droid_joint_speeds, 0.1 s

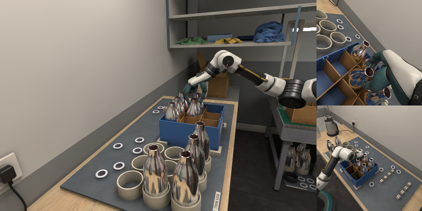R joints 33 54 88 56 -78 -4, 533 -530 1102, 11 1 -99, 99 4 11, 43, tips 15 18 124, 24 76 125, 6 76 125, -10 41 64, -21 40 58. Torso joints 405. Base. Camera 607 330 1409, 11 -93 -36, -99 -9 -5

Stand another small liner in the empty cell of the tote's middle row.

[0.00, 0.00, 0.00, 0.00, 0.00, 0.00, 0.55, 0.000, 0.000, 0.000, 0.000, 0.000, 0.000, 0.000, 0.000, 0.000, 0.000, 0.000, 0.000, 0.000, 0.000, 0.000, 0.000, 0.000, 0.000, 0.00]
